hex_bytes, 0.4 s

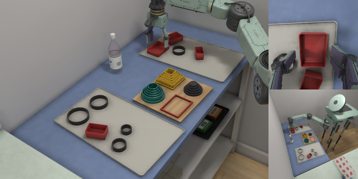R 63 828 1388, 0 100 0, -78 0 62, 81. Base. Camera 883, -4 62 78, 100 6 0

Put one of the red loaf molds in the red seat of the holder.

7FF8048D1800800800540800800800
